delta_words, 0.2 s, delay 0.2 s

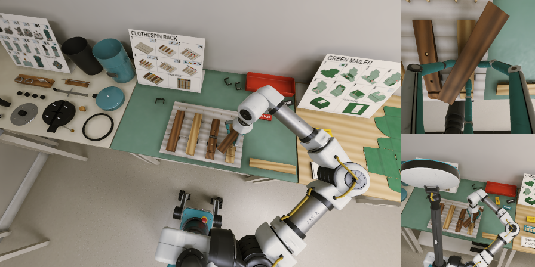R 175 739 264, 1 100 0, 75 0 -66, 52, tips 0 -38 199, 26 15 199, -25 15 199. Base. Camera 1634, -1 93 36, 100 1 0

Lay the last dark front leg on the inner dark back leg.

R left 95 down 7 away 3 ccw 28 tipleft 1 close 15t500510498i500495500m503492499 B500500500
